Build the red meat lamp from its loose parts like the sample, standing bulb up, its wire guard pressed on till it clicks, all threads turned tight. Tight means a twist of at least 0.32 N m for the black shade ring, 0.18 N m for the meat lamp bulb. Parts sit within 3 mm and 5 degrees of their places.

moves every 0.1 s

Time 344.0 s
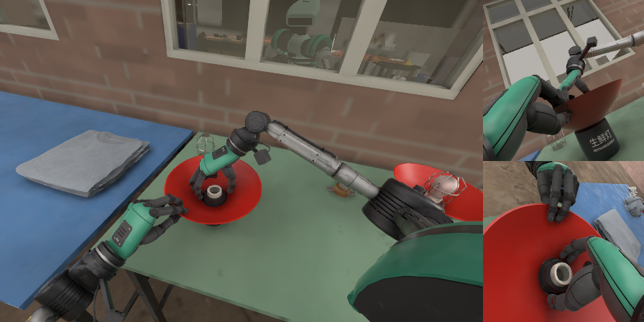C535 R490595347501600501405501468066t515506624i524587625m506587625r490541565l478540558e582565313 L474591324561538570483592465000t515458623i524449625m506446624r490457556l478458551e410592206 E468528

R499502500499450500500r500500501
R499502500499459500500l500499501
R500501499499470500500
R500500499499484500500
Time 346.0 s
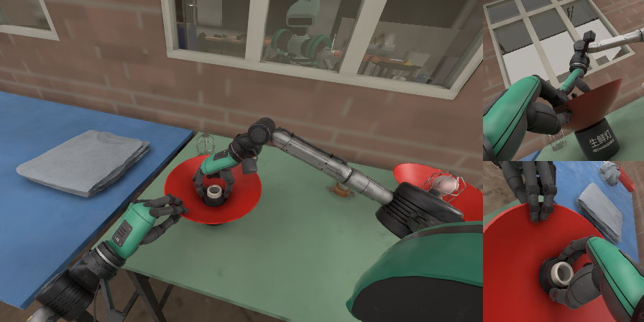C535 R490596347501600500401501511049t515516625i525580625m505579625r490540560l479540554e587564310 L474591324561538570483592465000t515458623i524449625m506446624r490457556l478458551e410592206 E468528

R500504500500554500500r500501497l500501498
R500504499500554499500
R500504500501555499500
R500504500501555499500t506548481r500501498l500501498
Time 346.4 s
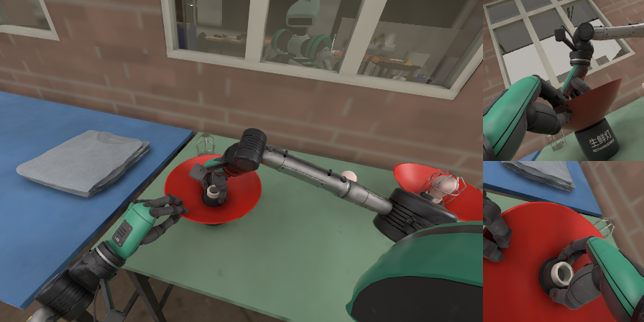C535 R490596347500600500448500586049t514515624i525579625m505579625r490541558l478541552e587567309 L474591324561538570483592465000t515458623i524449625m506446624r490457556l478458551e410592206 E468528

R500504500501552499500e460523509
R500503500501534499500
R500503500500513499500
hold
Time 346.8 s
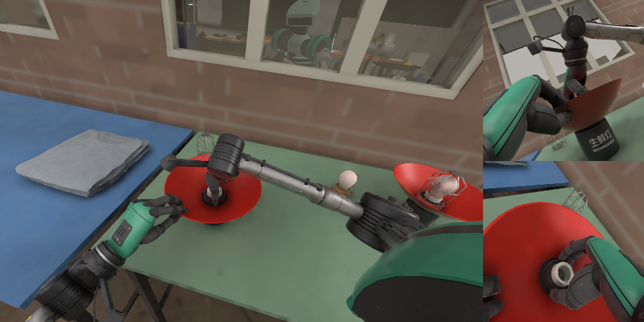C535 R490596347499600500486500599049t514515624i525579625m505579625r490542556l478542551e576573311 L474591324561538570483592465000t515458623i524449625m506446624r490457556l478458551e410592206 E468528

R501503500500501499500 Lt509463478i492526484
hold
Rt505540488i497478496m501480495r500501500
Rt502516497i499492499m500492498
R501502500t500499500i500501500m499500500r500499500
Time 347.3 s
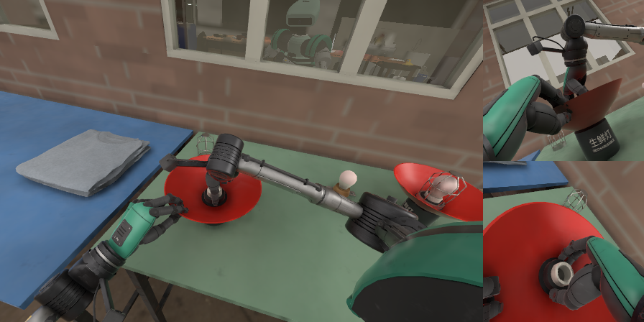C535 R490596347500600500487500599050t515515624i525580625m506579625r490543556l478542551e575573311 L474591324561538570483592465000t515458623i524449625m506446624r490457556l478458551e410592206 E468528

Ri500501500m499501500r500499500
R500501500500499499500t500499500i500502500m500502500
R500498500500490499500t500499500i500502500m500502500
R500495500499479500500t500496500i500505500m500505500r500500501l500500501
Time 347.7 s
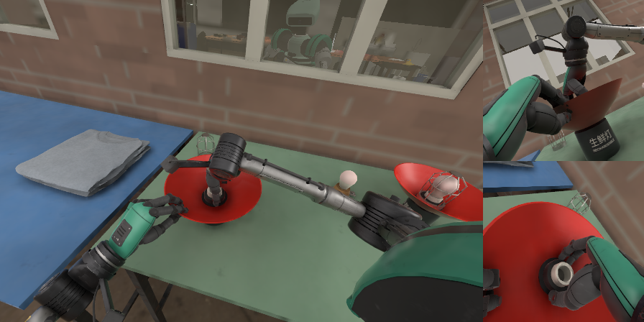C535 R491595347501600500480500598055t515512624i525582625m505582625r490542556l478542551e577572311 L474591324561538569483592465000t515458623i524449625m506446624r490457556l478458551e410592206 E468528

R501496500499466500500t500489499i499509500m501510500r500500503l500499504
R501498500499455501500t500492500i499506500m501507500r500499503l500499503
R500499500499450501500t500497500i499501500m501502500r500499506l501498505
R500499500499449501500t500502500i500498500m501498500r500499505l500500503
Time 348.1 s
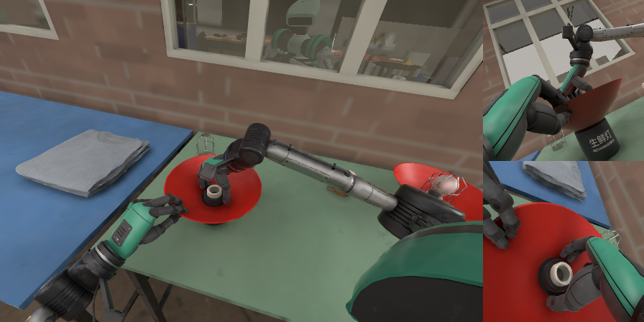C535 R491595347502600500421502561070t514504624i524589625m506589625r490540562l478540556e588565309 L474591324561538569483592465000t515458623i524449625m506446624r490457556l478458551e410592206 E468528

R500499501499448502500i500498500r500500504l500500503
R500498501499448502500l500500502
R500498501499449502500r500500502
R499499500499449501500l501499502
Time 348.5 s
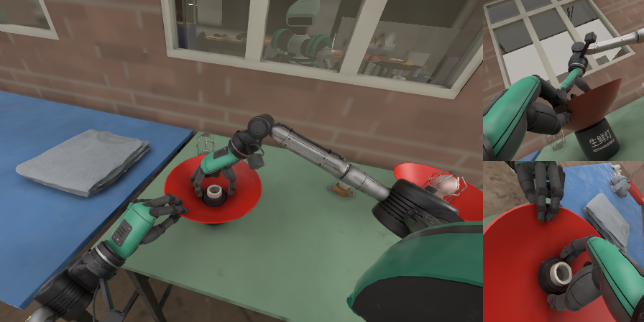C535 R491594347501600500401501489067t515506624i524587625m506588625r490540565l478540558e586564311 L474591324561538570483592465000t515458623i524449625m506446624r490457556l478458551e410592206 E468528

R499501500499449501500
R499502500499450501500r500500501
R500501500499458500500t500501500
R500501499499469500500
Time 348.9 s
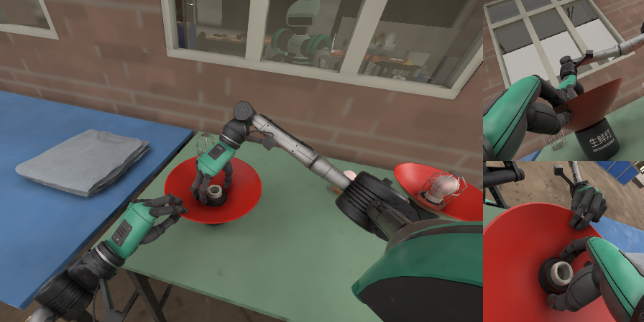C535 R491595347500600500426500433067t515506624i524587625m506588625r490540566l479539559e570566317 L474591324561538570483592465000t515458623i524449625m506446624r490457556l478458551e410592206 E468528

R500501499500483500500
R500500500
R500499500500499499500
hold
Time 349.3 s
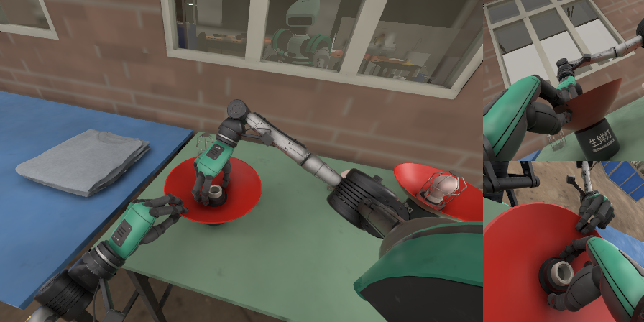C535 R490595347500600500437500422066t515506624i524587625m506588625r490540566l479539560e566565319 L474591324561538569483592465000t515458623i524449625m506446624r490457556l478458551e410592206 E468528

hold
R500500499t500503500i500498500m500498500
R500501499t500509500i500492500m500492500
Rt500513500i500488500m500488500
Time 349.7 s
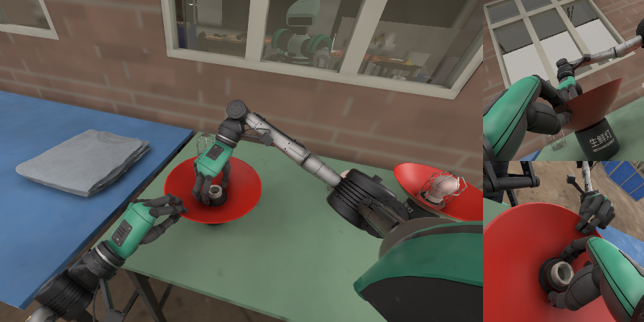C535 R490596347501600500437500422056t515512624i524582626m506583625r490540566l479539560e566565319 L474591324561538569483592465000t515458623i524449625m506446624r490457556l478458551e410592206 E468528

Rt500512500i500488500m500488500
Rt501506500i499496500m500497500
R500500500500503501500t502526495i498488498m500489497r500500498l500500498
R501501500500514500500t504543486i498479495m499481493r500500497
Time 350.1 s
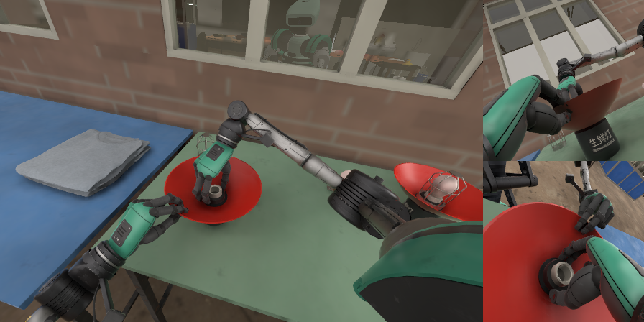C535 R490596347500600500433500425050t514514624i524580626m507580626r490540565l479539558e567566319 L474591324561538569483592465000t515458623i524449625m506446624r490457556l478458551e410592206 E468528

R500502500500527500500t505548482i498476494m499478492l501500497
R500502499501541500500t506549481i497473493m499475491r500500497e538499486
R500502499501551500500i497473494r500500497l501501498
R501503499500555500500m500475492l500500498
